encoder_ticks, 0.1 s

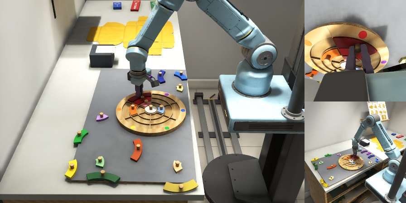R joints -10 41 -6 110 -1 34 17, 545 50 56, 0 0 -100, -46 -89 0, 12. Torso joints 520. Base. Camera 462 1224 859, 2 -81 -58, -100 -2 0
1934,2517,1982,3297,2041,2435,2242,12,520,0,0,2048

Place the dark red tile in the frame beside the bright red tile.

1934,2521,1983,3297,2043,2430,2243,0,520,0,0,2048
